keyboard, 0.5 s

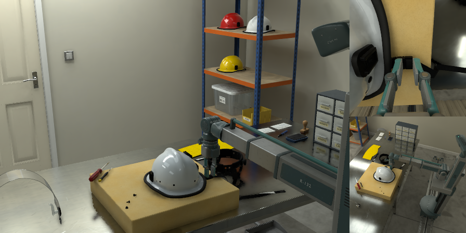R 143 824 1794, -2 100 0, 90 2 44, 19. Camera 937, -1 30 96, 100 2 0

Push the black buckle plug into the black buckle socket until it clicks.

> d16 r68 w8 z54
